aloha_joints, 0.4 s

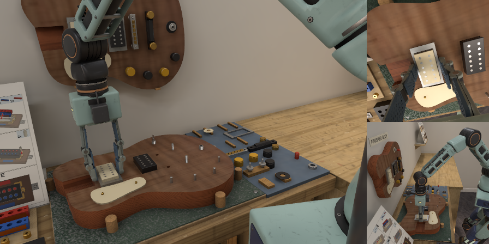R joints -50 41 -6 89 4 50 24, 413 396 76, 0 0 -100, 33 -95 1, 48. Torso joints 392. Base. Camera -209 281 412, 93 -11 -36, -13 -99 -5
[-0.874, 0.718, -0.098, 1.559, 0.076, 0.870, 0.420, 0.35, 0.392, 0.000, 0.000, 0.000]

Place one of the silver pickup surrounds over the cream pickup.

[-0.874, 0.719, -0.098, 1.559, 0.076, 0.868, 0.419, 0.43, 0.392, 0.000, 0.000, 0.000]
